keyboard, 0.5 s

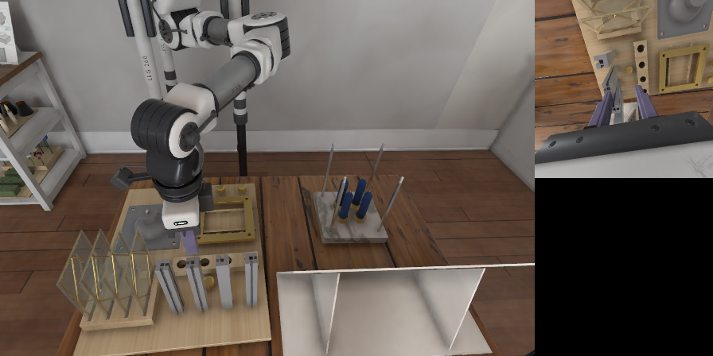R -120 430 318, 0 100 1, -17 -1 99, 40. Base. Camera 646, 2 67 74, 100 -3 0

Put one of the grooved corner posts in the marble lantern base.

> a42 f8 s27 e3
